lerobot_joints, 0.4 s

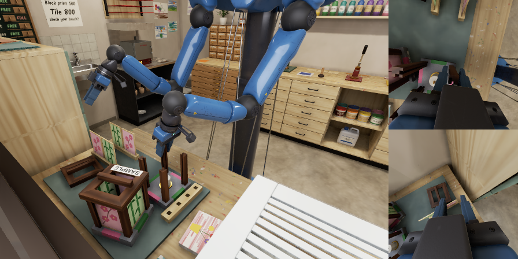R joints 21 21 113 0 -94 0, 607 -416 278, 60 -23 -76, -35 -94 0, 35. L joints -22 27 84 19 -104 -63, 548 -46 146, -2 -34 -94, -100 1 1, 28. Torso joints 716. Base. Camera 979 434 590, -69 -53 -49, -61 79 0
{"right_j1.pos": 20.7, "right_j2.pos": 21.2, "right_j3.pos": 112.7, "right_j4.pos": 0.0, "right_j5.pos": -93.8, "right_j6.pos": 0.0, "right_grip.pos": 38, "left_j1.pos": -21.5, "left_j2.pos": 27.2, "left_j3.pos": 84.2, "left_j4.pos": 19.3, "left_j5.pos": -104.0, "left_j6.pos": -62.8, "left_grip.pos": 29, "t1.pos": 715.8, "forward.pos": 0.0, "left.pos": 0.0, "turn_left.pos": 0.0}

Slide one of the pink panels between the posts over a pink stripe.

{"right_j1.pos": 20.8, "right_j2.pos": 21.2, "right_j3.pos": 112.8, "right_j4.pos": 0.0, "right_j5.pos": -93.9, "right_j6.pos": 0.0, "right_grip.pos": 38, "left_j1.pos": -21.3, "left_j2.pos": 27.2, "left_j3.pos": 85.4, "left_j4.pos": 19.4, "left_j5.pos": -105.2, "left_j6.pos": -62.6, "left_grip.pos": 37, "t1.pos": 715.8, "forward.pos": 0.0, "left.pos": 0.0, "turn_left.pos": 0.0}
